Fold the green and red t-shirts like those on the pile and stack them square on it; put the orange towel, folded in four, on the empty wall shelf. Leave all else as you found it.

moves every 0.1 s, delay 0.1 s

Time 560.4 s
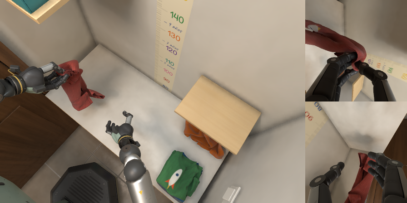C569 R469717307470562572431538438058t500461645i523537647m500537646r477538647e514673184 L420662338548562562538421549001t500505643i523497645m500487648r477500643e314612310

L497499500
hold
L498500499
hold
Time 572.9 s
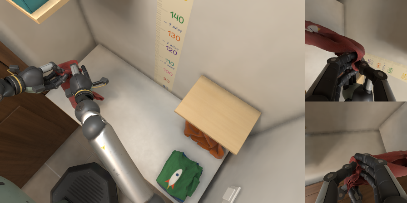C569 R433669345462535586514594468001t500493642i523505645m500512646r477507645e504657223 L420662339548562562538421549001t500505643i523497645m500487648r477500643e314612310

hold
Rt500506497m500492497
Ri500499499
hold
Ri500499500r500498500
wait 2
Rt500507497r500498499
Rm500491497 Lt500492496i500502499m500512496r500499500
Lt500498499i500498500m500508497r500495502
Lt500505502i500494502m500504499r500491503
Lt500507502i500493502m500503499r500491503
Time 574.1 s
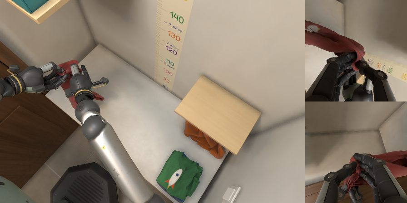C569 R433669345462535586514594468000t500494642i523503644m500512647r477505645e504657223 L420662339548562562538421549001t500506643i523495645m500487648r477497644e314612310

Lt500507502i500494501m500503498
Li500498500m500504498r500498501
Lt500505500i500496499m500499499r500496500
Li500496499m500497500
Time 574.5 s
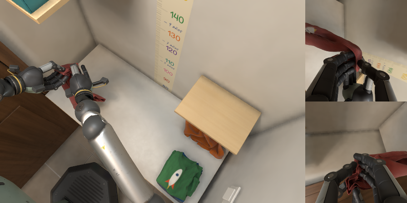C569 R433669345462535586514594468000t500494642i523503644m500512647r477505644e504657223 L420662339548562562538421549004t500512645i523489647m500490646r477490647e314612310

Lt500502500
Li500499500
Lt500503500i500499500m500497500r500497500
Lt500501500i500501500m500499500r500499500
